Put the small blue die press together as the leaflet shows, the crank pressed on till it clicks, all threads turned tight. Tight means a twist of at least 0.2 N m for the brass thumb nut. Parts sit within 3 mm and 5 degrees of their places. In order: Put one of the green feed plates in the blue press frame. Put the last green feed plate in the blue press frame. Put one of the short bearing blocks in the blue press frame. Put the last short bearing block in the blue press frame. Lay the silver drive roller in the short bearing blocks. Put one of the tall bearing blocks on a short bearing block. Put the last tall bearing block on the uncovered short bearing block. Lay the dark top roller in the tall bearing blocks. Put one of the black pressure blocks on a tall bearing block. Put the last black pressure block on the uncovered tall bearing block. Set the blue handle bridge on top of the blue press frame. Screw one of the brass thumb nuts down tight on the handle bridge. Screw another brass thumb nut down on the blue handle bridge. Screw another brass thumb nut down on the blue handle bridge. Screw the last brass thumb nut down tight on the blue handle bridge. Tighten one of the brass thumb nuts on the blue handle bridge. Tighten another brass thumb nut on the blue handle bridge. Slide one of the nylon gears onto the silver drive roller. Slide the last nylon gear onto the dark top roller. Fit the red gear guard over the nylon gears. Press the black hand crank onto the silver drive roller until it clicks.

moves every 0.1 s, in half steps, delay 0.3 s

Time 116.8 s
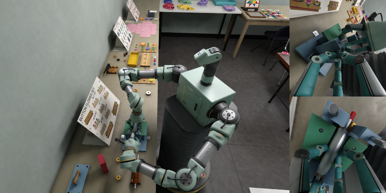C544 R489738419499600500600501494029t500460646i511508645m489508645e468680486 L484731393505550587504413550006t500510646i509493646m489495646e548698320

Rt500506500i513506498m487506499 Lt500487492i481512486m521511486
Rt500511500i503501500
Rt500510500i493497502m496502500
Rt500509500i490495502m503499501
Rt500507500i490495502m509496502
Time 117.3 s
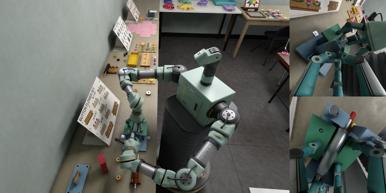C544 R489738419500600500600500494085t500446646i544525644m458523645e468680486 L484731394505550587504413550006t500509646i509493646m489494646e548698320

Ri490495501m509495501
Rt500503500i491496501m507496501
Rt500504501m506497501
Rt500504500
Ri496498500m504498500 Lt500487493i481512486m521510486
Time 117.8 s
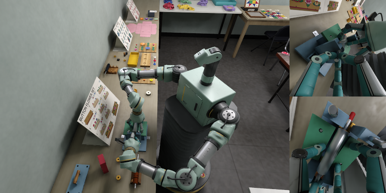C544 R489737419500600500600500494069t500457646i536520646m463521646e468680486 L484731394505550587504413550006t500510646i509494646m489494646e548698320

hold
hold
Ri499500500
Ri500500501
R501492498i501501500 L503500500503500500500
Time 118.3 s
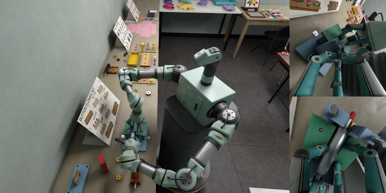C544 R489737419500600500600500494059t500461646i531518646m467519646e468680486 L484731394505550587504413550006t500510646i510494646m489494646e548698320

R501478498 L502506501506500500500
R503460500i502501500m499500500 L503514503510500498500
R504448501i502501500m498501500 L503520503514500499500
R504444501i502501500 L504526501517500499500
R502444501 L503528500518500500500
R502450501i501500500 L504528501518500500500
